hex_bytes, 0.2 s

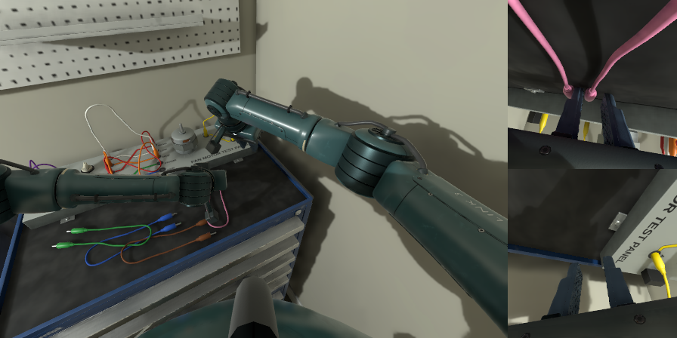R -15 386 512, 23 88 41, -89 2 45, 26. L -130 451 448, -6 63 77, -100 1 -9, 22. Base. Head 0 43. Camera 1426, 0 68 73, 100 0 0

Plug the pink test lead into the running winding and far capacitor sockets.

800800800800800800C3080A80180C7FD80C802CC2800800800800800
